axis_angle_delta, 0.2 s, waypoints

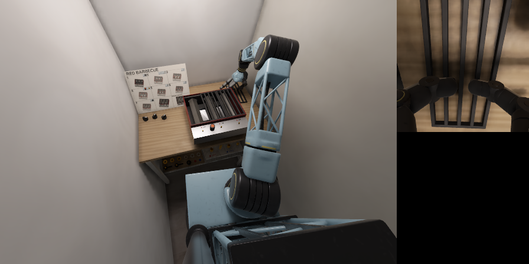R 874 -240 36, -1 0 -100, -5 100 0, 14, tips 0 -20 158, 30 125 157, 0 18 160, -30 125 157. Base. Camera 9 194 794, 53 -7 -84, -13 -99 0

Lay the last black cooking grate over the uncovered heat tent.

position: 0.0 0.0 -0.1; rotation: -0.18 -0.98 0.11 0.3; gripper: 1.4; thumb: 0.0 0.0 0.0; index: 0.0 0.0 0.0; middle: 0.0 0.0 0.0; ring: 0.0 -0.1 0.0
base: 0.0 0.0 0.0
